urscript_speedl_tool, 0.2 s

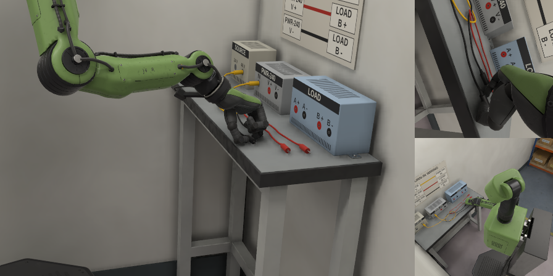R 122 461 1190, 36 87 -35, 76 -5 65, 4, tips 18 32 105, 18 60 107, 7 43 73, -10 41 65. Base. Camera 460, 1 36 93, 100 -4 0

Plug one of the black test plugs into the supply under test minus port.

speedl(in_tool([-0.003, 0.002, 0.001, -0.30, -0.34, -0.49]), a=5)
rq_move(255)
set_thumb([0.000, 0.009, -0.002])
set_index([0.000, -0.008, -0.003])
set_middle([0.000, 0.000, -0.008])
set_ring([0.000, 0.000, -0.008])
set_base([0.000, 0.000, 0.00])
